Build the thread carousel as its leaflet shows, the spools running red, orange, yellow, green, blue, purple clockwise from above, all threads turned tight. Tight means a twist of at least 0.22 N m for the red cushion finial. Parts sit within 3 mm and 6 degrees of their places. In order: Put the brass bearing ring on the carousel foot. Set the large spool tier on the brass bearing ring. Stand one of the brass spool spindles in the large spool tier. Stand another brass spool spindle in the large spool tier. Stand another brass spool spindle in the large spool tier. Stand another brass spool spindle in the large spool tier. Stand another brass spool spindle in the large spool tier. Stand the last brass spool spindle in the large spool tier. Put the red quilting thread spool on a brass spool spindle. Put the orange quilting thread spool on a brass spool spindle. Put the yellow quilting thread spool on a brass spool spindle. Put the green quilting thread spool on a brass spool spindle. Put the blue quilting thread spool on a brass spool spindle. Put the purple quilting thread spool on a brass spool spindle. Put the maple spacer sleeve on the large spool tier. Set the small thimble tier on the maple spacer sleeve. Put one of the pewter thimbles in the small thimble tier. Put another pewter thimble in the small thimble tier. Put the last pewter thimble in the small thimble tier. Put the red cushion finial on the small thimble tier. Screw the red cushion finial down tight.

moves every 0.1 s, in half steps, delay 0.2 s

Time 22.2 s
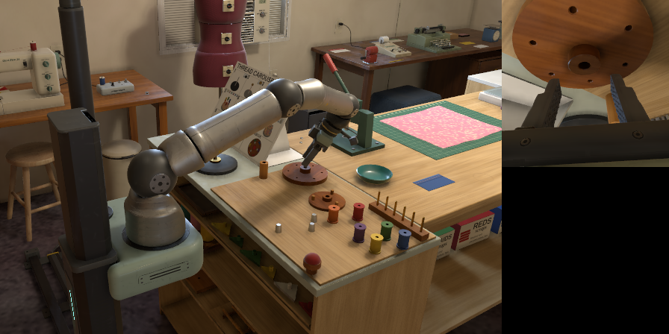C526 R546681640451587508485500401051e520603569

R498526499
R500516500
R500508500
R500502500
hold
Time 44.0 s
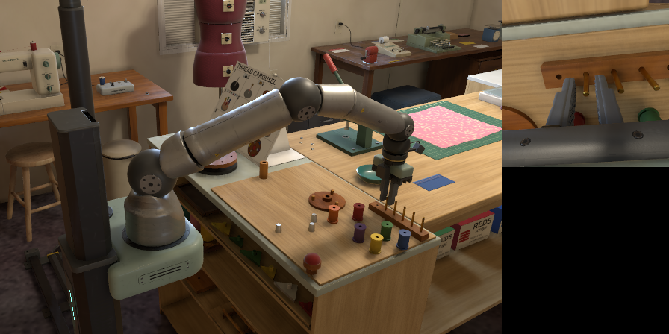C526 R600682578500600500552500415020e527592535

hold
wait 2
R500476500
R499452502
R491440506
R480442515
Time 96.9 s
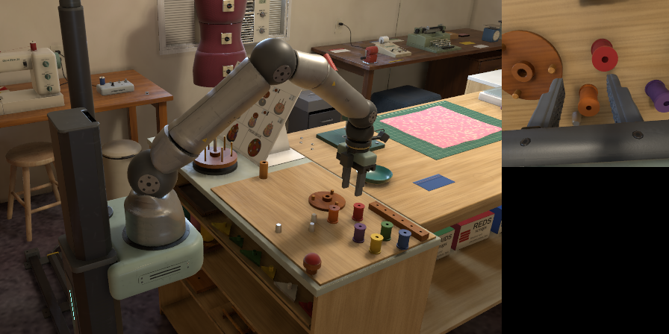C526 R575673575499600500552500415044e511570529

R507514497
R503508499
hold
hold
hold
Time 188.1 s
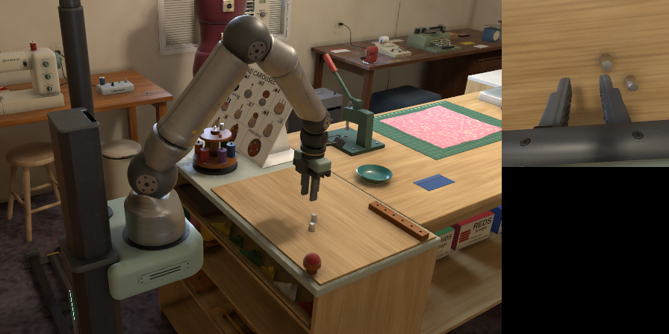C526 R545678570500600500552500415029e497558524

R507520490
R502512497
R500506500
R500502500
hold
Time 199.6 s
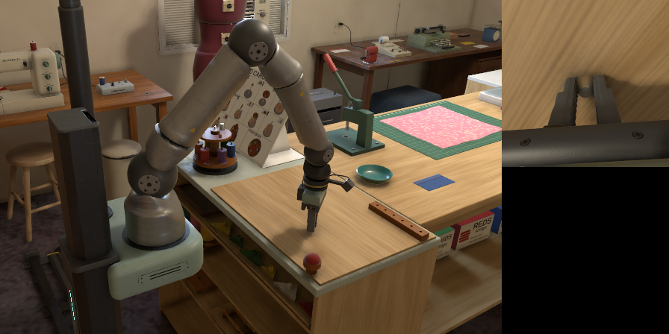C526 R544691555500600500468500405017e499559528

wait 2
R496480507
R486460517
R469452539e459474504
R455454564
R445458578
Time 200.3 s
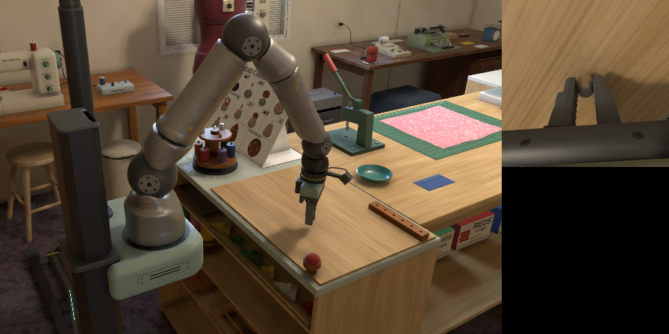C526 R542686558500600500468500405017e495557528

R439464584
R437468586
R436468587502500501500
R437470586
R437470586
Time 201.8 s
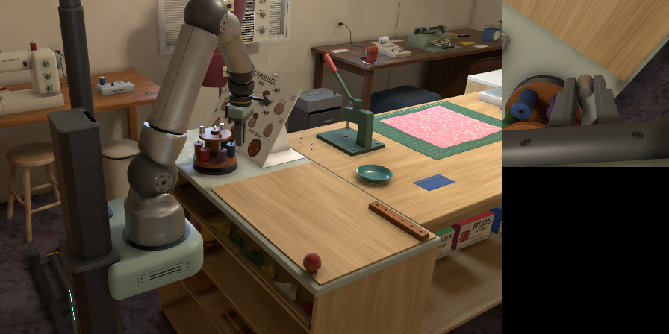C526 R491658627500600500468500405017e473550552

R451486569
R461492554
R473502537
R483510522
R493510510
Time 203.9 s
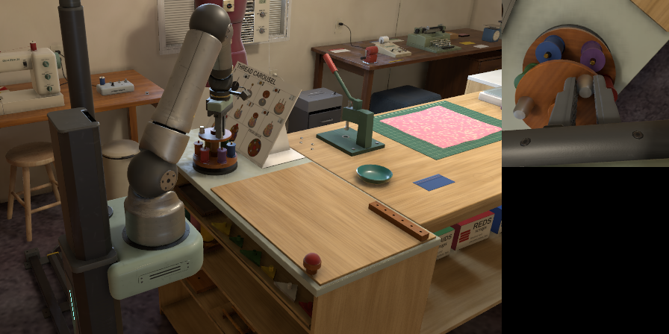C526 R476663648500600500468500405017e474558570

hold
hold
R500492500
R500470500
R502456497500498500500
R504460491500492500500
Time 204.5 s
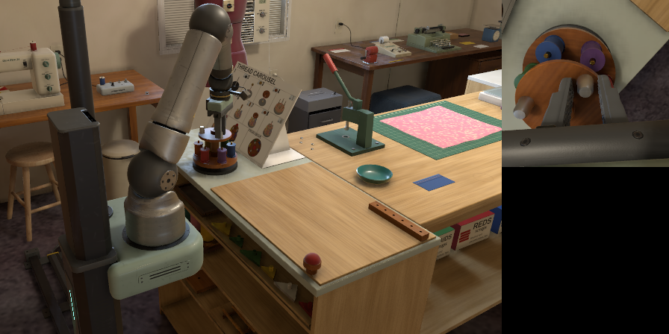C526 R476661648500600500468500405026e473557569

R509472480500484500530
R518484459500474500500
R526492443500468500500
R529500435500464500500
R529506435500464500500
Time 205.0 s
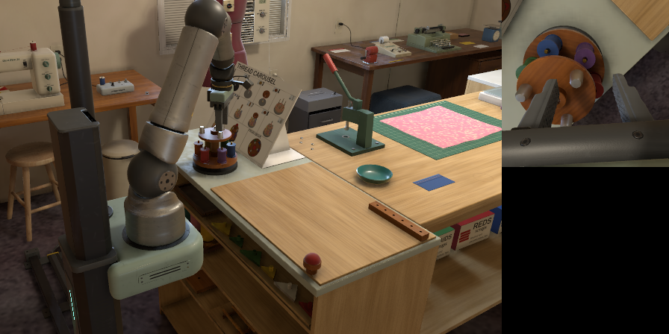C526 R479653643500600500480500402056e472554562

R531508432498462499500
R531510432498462499500e500486454
R529510432499462502500
R529508432499462502500
R530508434500464500500
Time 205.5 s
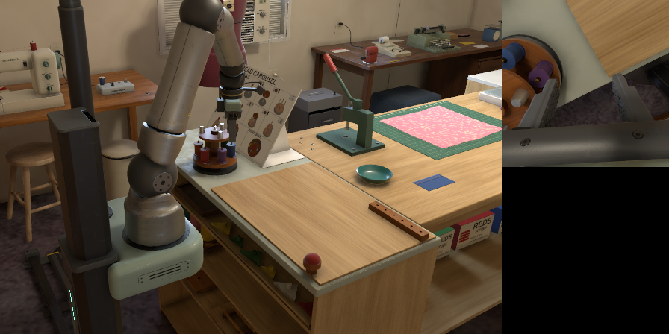C526 R488655623500600500519500402056e471548547

R530510434500464500500
R531510432498462499500
R529508432498462499500
R529508432500462500500
R531510432500462500500
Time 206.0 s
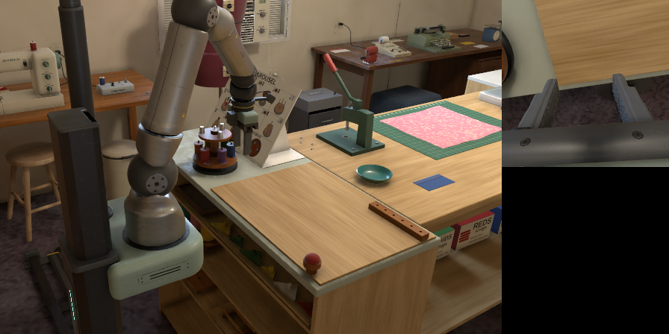C526 R495657606500600500549500413056e467545539

R531510432498462499500
R529508432498462499500
R529508432500462500500
R530508434500462500500
R530510434498462499500
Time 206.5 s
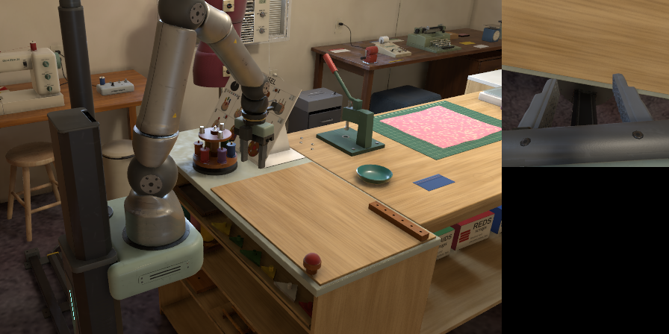C526 R504660587500600500577500436056e461543532

R530510434498462499500
R530508431500462500500
R530508431500462500500
R529508432498462499500
R530510434498462499500
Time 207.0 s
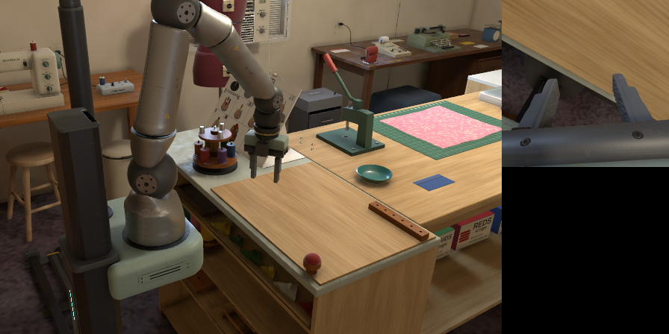C526 R512662569500600501595500468056e459542528

R531510432500462500500
R531508432500462500500
R530508434498462499500
R529508432498462499500
R530510434500462500500e522506471
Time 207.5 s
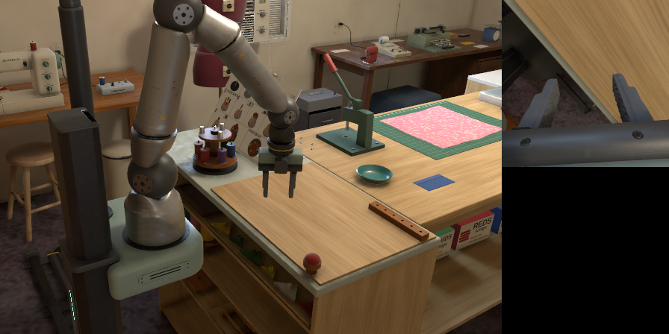C526 R521665548500600501600500507056e462543524

R530510434500462500500e522508467
R530510431498462499500e521508468
R530508434498462499500
R530512434500462500500
R530514434500462500500
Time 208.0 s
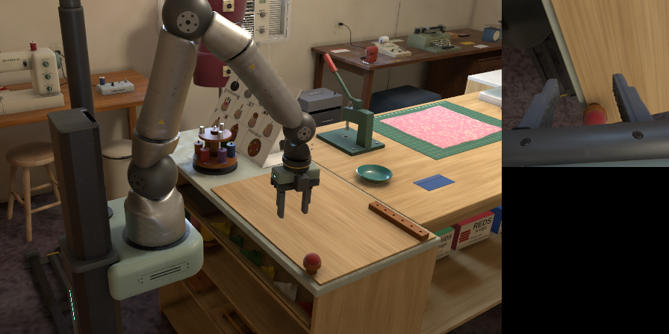C526 R529667531500600500592500539056e467544517

R528516437498464499500
R524518444498468499500
R519522455500474500500
R515520467500478500500
R510518482498486499500
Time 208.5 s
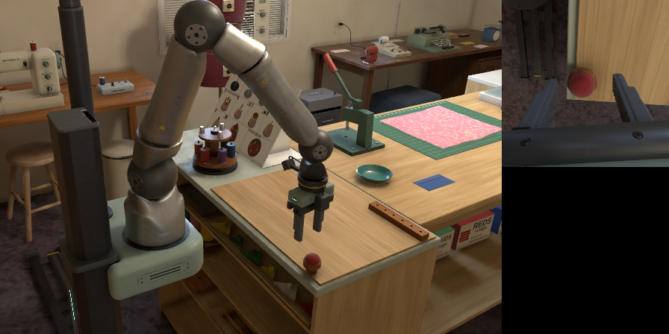C526 R536672514500600500573500568056e474548507

R504516493498492499500
R501510498500496500500
R500506500
hold
hold
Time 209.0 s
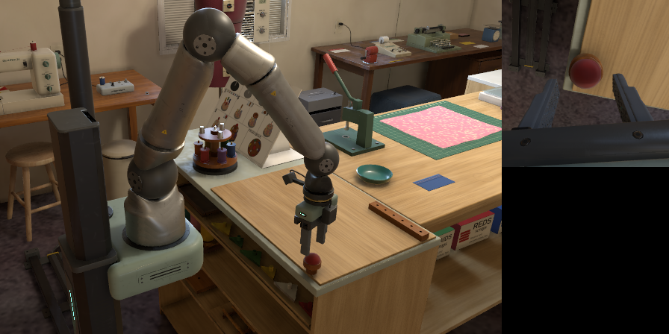C526 R539676509500600500564500577056e478550502

hold
R501518498
R502536497
R502544497
R501544498
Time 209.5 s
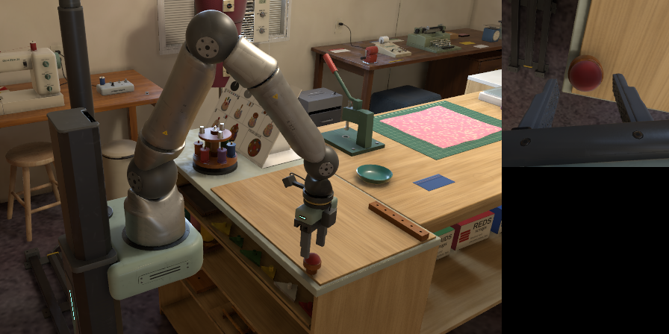C526 R539679509500600500564500577056e480551502

R500536500
R500524500
R500514500
R500508500
hold
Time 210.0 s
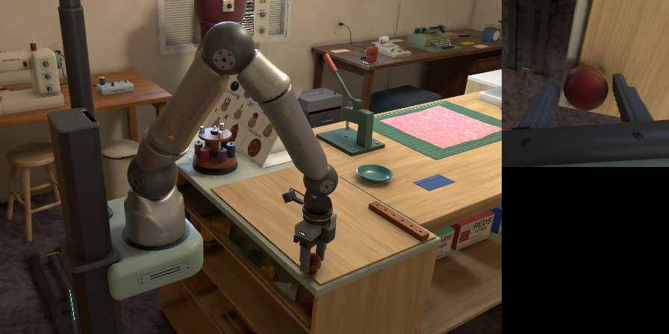C526 R539689509500600500564500577056e488556499

hold
R500500500500500500460
R500500500500500500460
R500500500500500500460
R500500500500500500490
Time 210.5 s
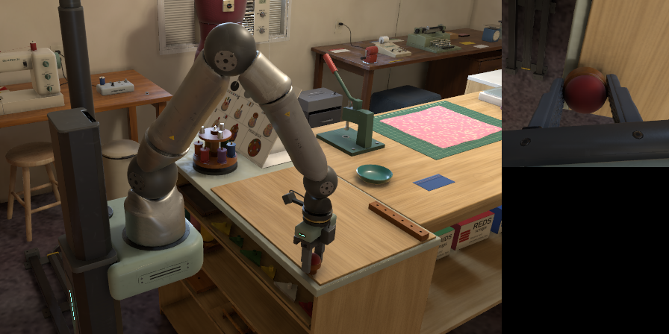C526 R539689509500600500564500577042e488556499

R500500500500500500490
R500500500500500500490
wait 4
R498476503500496500500
R494452513500490500500
R480442540500480500500
R470446569500470500500
R462456585500466500500
R456466594502466501500
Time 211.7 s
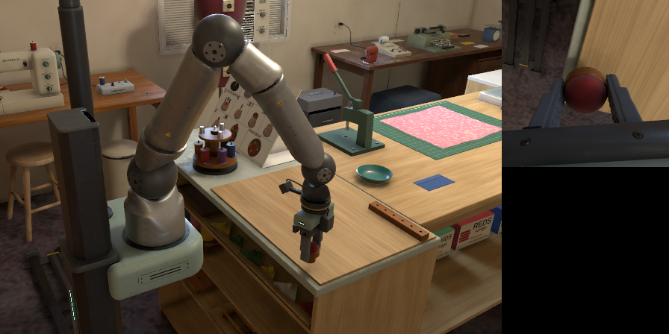C526 R537681513500600500558500582042e481552502

R456474598502464501500
R456478601500464500500
R455478600500466500500
R455478600502466501500
R455480600502464501500
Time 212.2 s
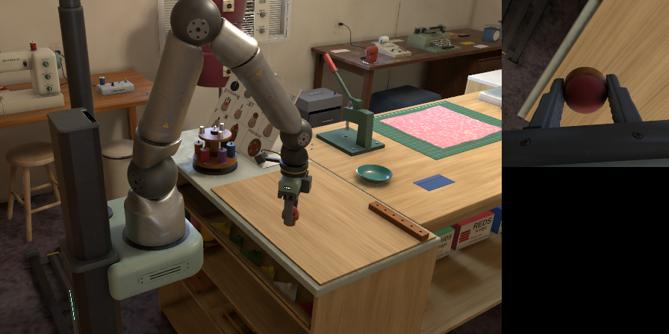C526 R526672538501600500528500596042e470545515

R457480599502464501500
R456480601502464501500
R456480601502466501500
R455478600500466500500e515502513
R456478598500464500500e525506512
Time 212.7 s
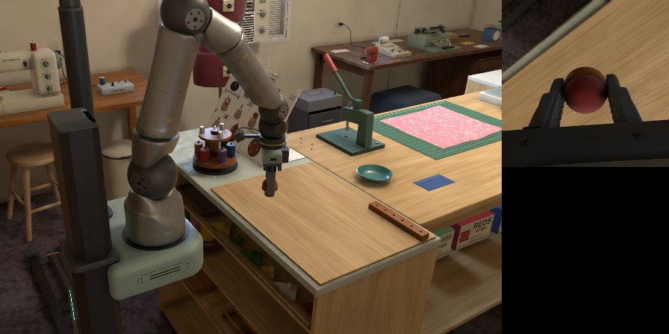C526 R512665568500600500491500600042e465543524

R457480599502464501500e532510517
R455480600502466501500
R455478600500466500500
R456480598500464500500
R457480599502464501500
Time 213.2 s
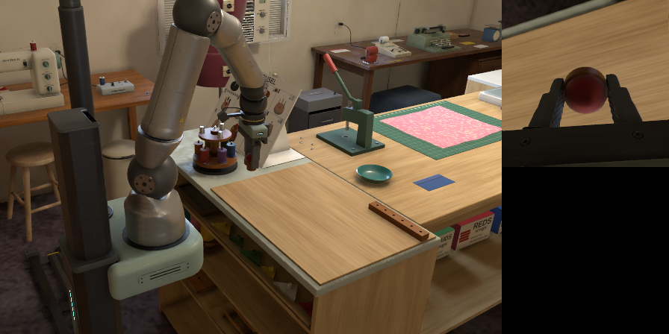C526 R501660593500600500462500592042e471545528

R455480600502466501500
R455480600500466500500
R456480598500466500500
R456478598502466501500
R456480598502464501500
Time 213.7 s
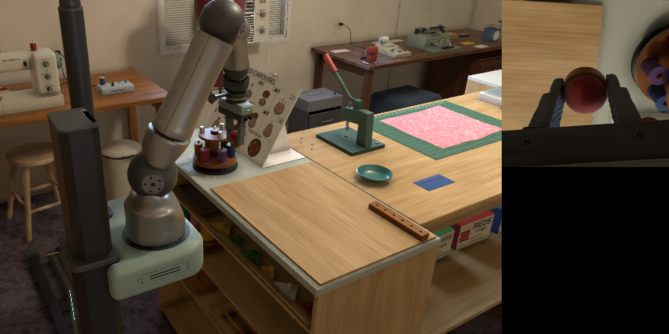C526 R488654621500600500433501574042e484552542

R456484598500466500500
R458486595500468500500
R465492577503472499500
R472498559503478499500
R482506541502484501500
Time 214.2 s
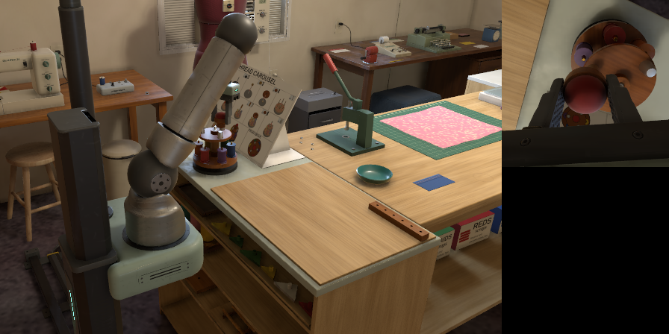C526 R476649647500600499413500549042e490563563

R489512527500490500500
R495512511
R498508503
hold
hold
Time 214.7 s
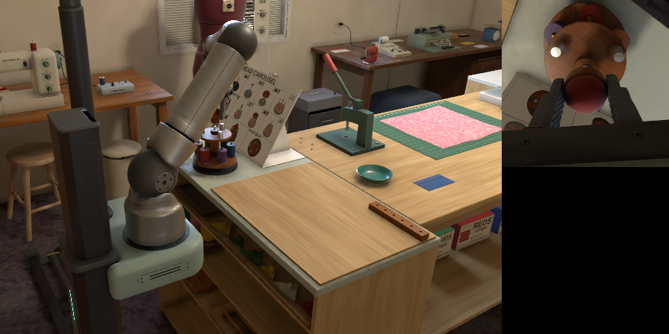C526 R471651658500600500407500537042e490569572

hold
R501508498
R501516498
R501520498
R500518500
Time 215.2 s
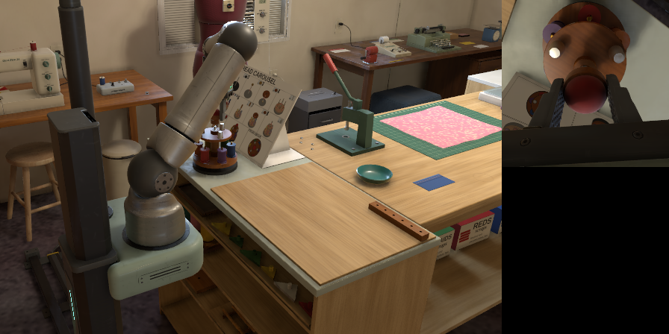C526 R471652657500600500407500537042e491569572

R500514500
R498508499
hold
hold
R499502497500546500500
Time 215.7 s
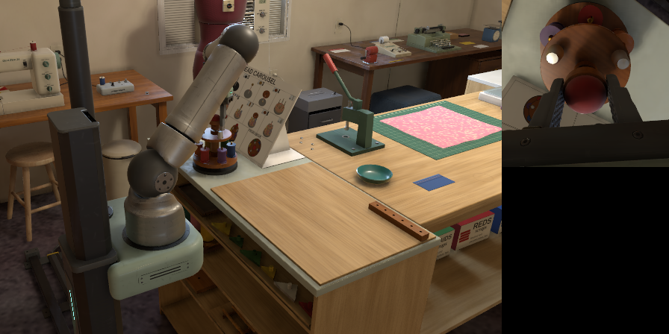C526 R472656657500600500407500537042e491570573

R499502497500592500500
R499502497500606500500
R499502497500608500500
R499502497500612500500
R499502497499612502500
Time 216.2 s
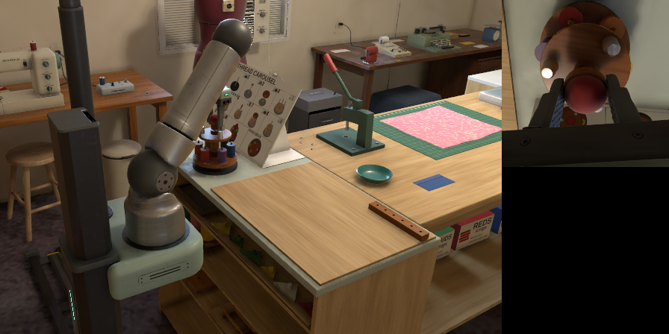C526 R472656657500600501447500585042e484566573

R498502499499610502500
R498500499500610500500
R501500498500610500500
R501500498500610500500
R501500498500608500500
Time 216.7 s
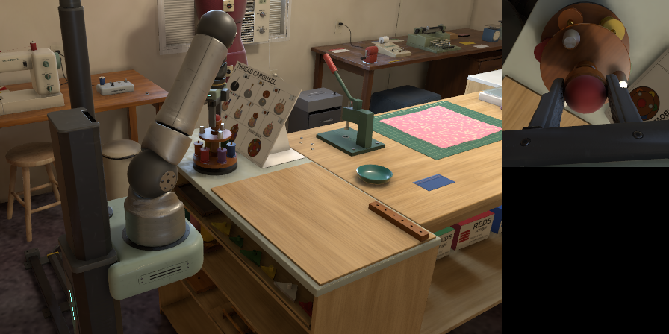C526 R472656657500600500538500593042e477562574

R500500500500608500500
R500500500499610502500
R500500500499610502500
R501500498499608502500
R501500498499608502500
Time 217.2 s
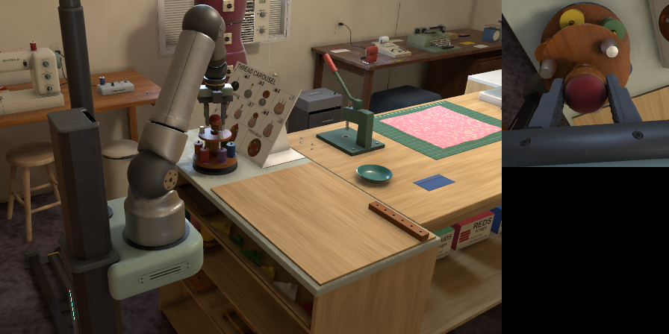C526 R472656657500600501599500514042e468560575

R500500500499608502500
R500500500500608500500
R500500500500610500500
R501500498500610500500
R501500498500608500500
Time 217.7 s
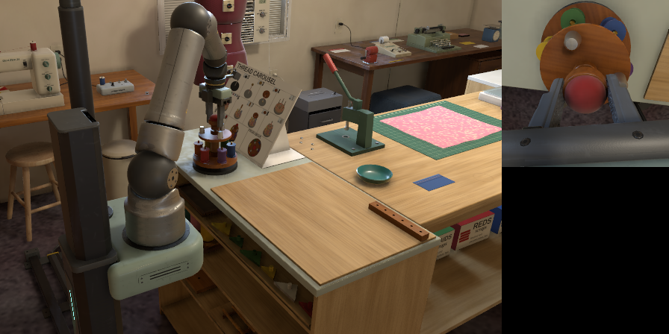C526 R472656657500600500563500422042e461559576

R501500498500608500500
R501500498500608500500
R501500498500604500500
R501500498498588499500e488500504
R501500498498564499500
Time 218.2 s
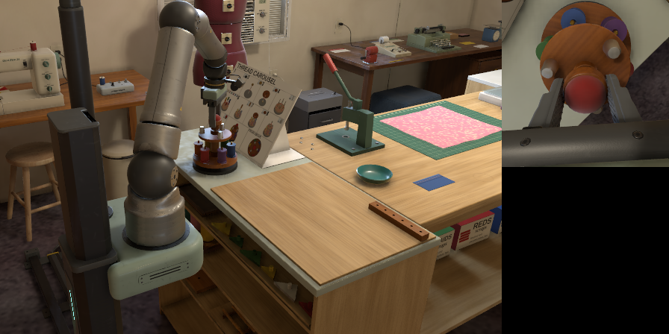C526 R472656657500600500465500406042e454558578

R501500498500534500500
R501500498500512500500
hold
hold
R501500498500498500513
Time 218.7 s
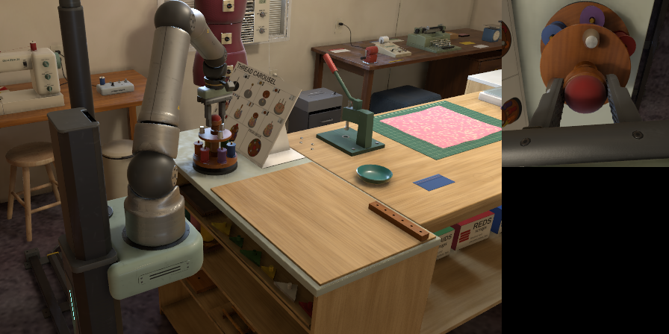C526 R472656657500600500424500435042e452558578

hold
hold
hold
R497500501500476500500
R499500502500432500500
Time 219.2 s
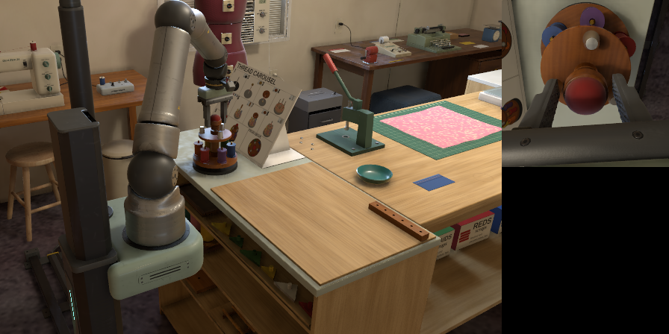C526 R472656657500600500424500435055e452558578

R500500500500404500500
R501500498500396500500
R500500500500394500500
R500500500500392500500
R500500500500394500500
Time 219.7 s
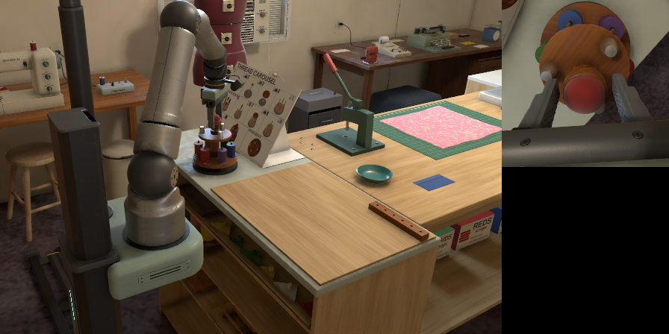C526 R472656657500600500477500403055e456558577

R500500500500394500500
R500500500500394500500
R500500500500394500500
R500500500500394500500
R500500500500394500500
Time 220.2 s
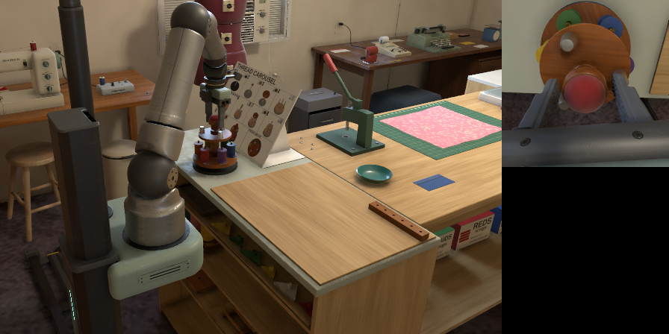C526 R472656657500600500571500430055e463558576

R500500500500394500500
R500500500500394500500
R500500500500394500500
R500500500500394500500
R500500500500394500500
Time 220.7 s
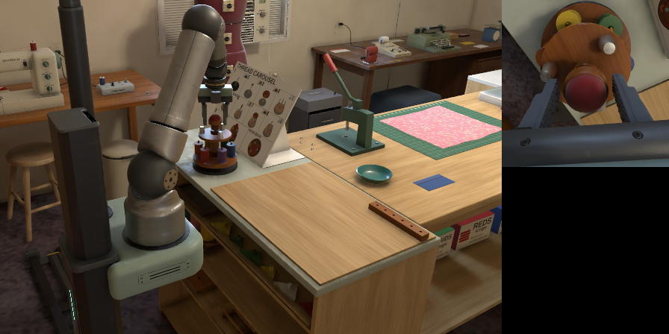C526 R472656657500600500594500533055e471560575

R500500500500394500500
R501502498500394500500
R500500500500394500500
R500500500500394500500
R500500500500394500500
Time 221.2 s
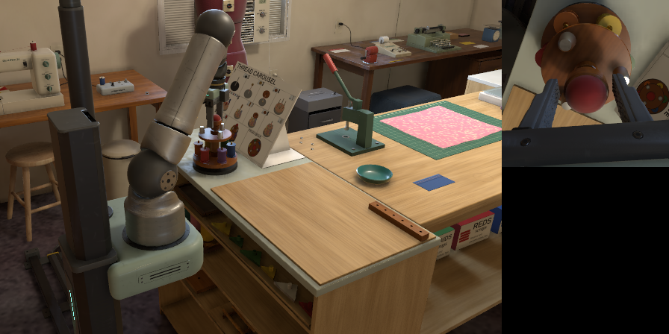C526 R471656657500600500532500595055e477562574

R500500500502394501500e539520495
R502502501502394501500
R503502499500404500500
R497500501500420500500
R500500500500442500500
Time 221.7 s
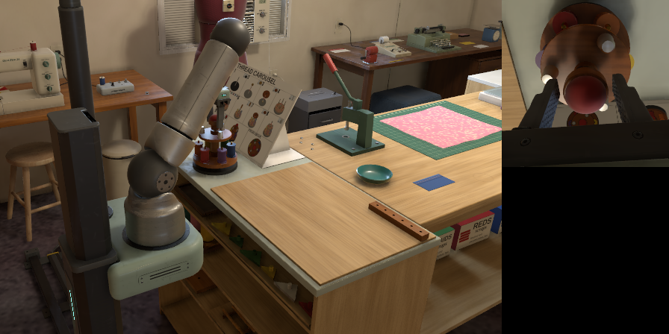C526 R472656657500600500436500577055e487567573

R500500500500462500500
R500500500500480500500
hold
hold
R500500500500500500460
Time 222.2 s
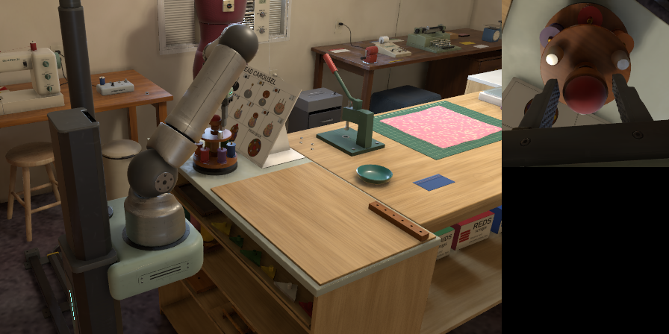C526 R472656657500600500407500537055e491570573

R500500500500500500460
R500500500500500500460
R500500500500500500490
R500500500500508500490
R500500500500546500490
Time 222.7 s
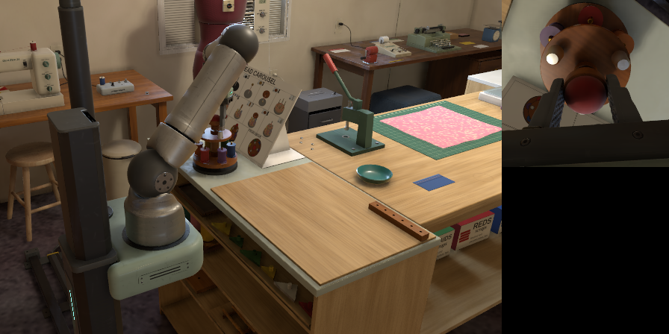C526 R472656657500600500407500536042e491570573

R500500500500588500500
R500500500500606500500
R500500500500608500500
R501500498500608500500
R501500498500608500500
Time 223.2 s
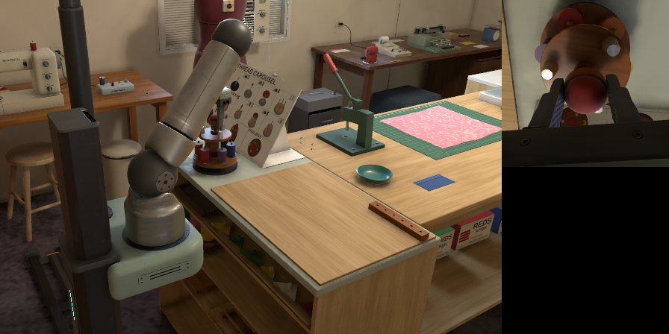C526 R471656657500600500440500580042e486567573

R501500498500608500500
R501500498500610500500
R501500498498610499500
R501500498498608499500
R501500498498608499500
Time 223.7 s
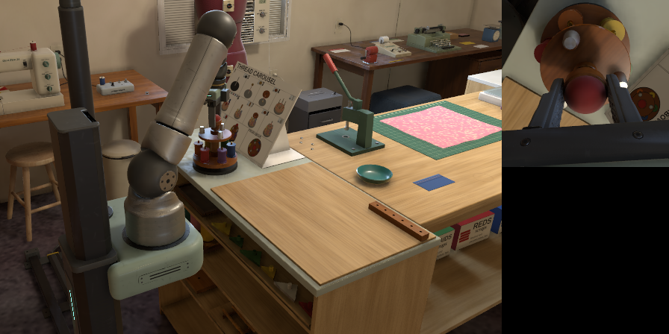C526 R471656657499600501538500592042e477562574

R501500498500610500500
R501500498500608500500
R499500497498608499500
R499500497497610501500
R499498497499610502500
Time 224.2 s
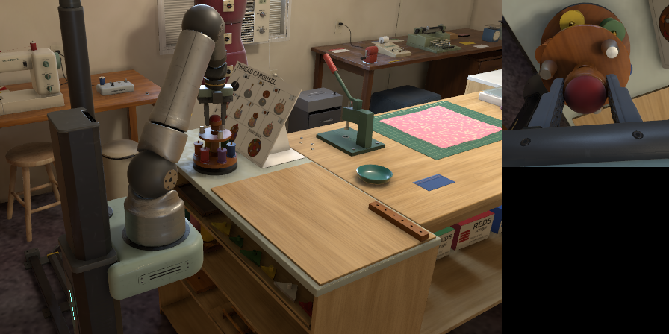C526 R472656658500600501599500514042e468560575

R499498497500608500500
R499498497500608500500
R499498497500608500500
R499498497500608500500
R498498499499608502500e483498503
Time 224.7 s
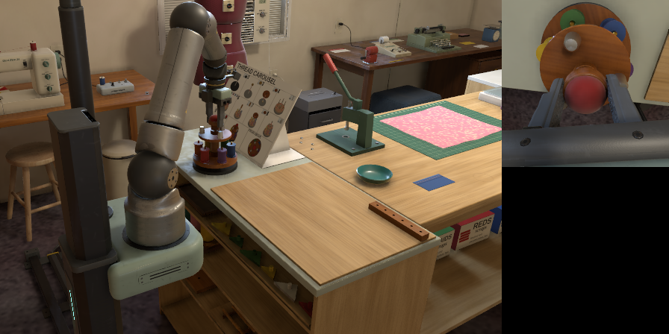C526 R472656657500600500562500422042e461558576

R498498499499608502500
R498498499500610500500
R498498499500606500500
R498498499500586500500
R500498500500562500500
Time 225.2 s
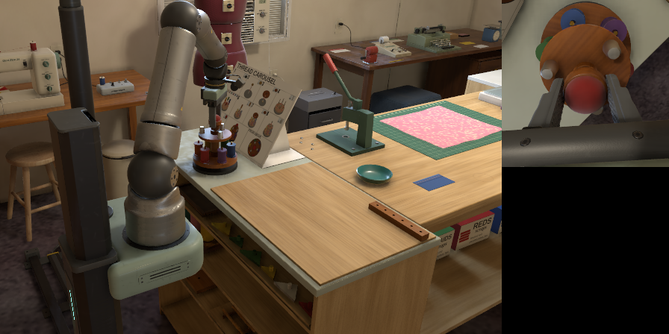C526 R472656657500600500464500407042e455558578

R500498500500534500500
R500498500500512500500
hold
hold
hold
